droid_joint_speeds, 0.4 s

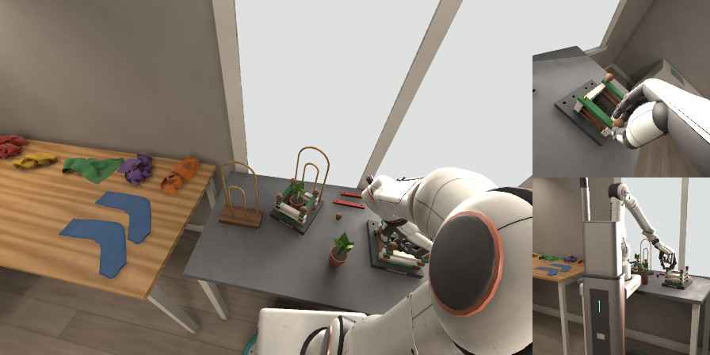R joints 20 -5 140 -67 53 96, 383 -246 144, 0 0 -100, -2 -100 0, 20, tips 22 46 176, 34 85 179, 9 90 178, -14 57 94, -30 55 84. Torso joints 502. Base. Camera 22 159 792, 71 3 -70, 4 -100 0

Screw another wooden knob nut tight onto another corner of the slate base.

[-0.09, 0.28, -0.31, 0.13, 0.61, 0.31, 0.99, 0.003, 0.029, -0.009, -0.003, -0.018, -0.006, -0.002, -0.016, -0.005, 0.000, 0.000, -0.009, 0.002, 0.001, -0.008, 0.000, 0.000, 0.000, 0.000]
